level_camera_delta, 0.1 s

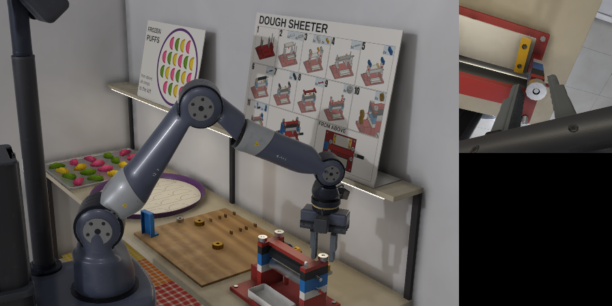R 229 708 1388, 0 100 0, 93 0 -37, 33. Base. Camera 1669, 0 31 95, 100 0 0

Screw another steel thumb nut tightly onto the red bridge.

R500500500500455500482 B500500500
